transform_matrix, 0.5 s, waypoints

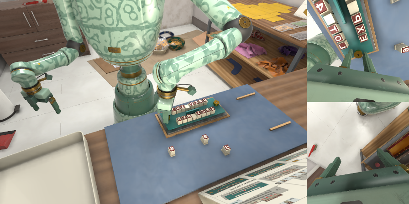R 365 -303 2, 0 0 -100, 0 100 0, 110. L 360 270 56, -1 -1 -100, 100 -3 -1, 31. Base. Camera 829 348 585, -70 -19 -69, -22 97 -5
right matrix: -1.000 0.000 -0.001 0.365 0.000 1.000 0.000 -0.303 0.001 0.000 -1.000 0.002; gripper: 0.110
left matrix: 0.031 0.999 -0.008 0.360 0.999 -0.032 -0.006 0.270 -0.006 -0.008 -1.000 0.056; gripper: 0.031
base: 0.000 0.000 0.000

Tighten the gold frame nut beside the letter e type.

right matrix: -1.000 -0.001 0.000 0.365 -0.001 1.000 -0.001 -0.303 0.000 -0.001 -1.000 0.002
left matrix: -0.219 0.976 -0.003 0.360 0.976 0.219 -0.006 0.270 -0.006 -0.005 -1.000 0.056; gripper: 0.016
base: 0.000 0.000 -0.001
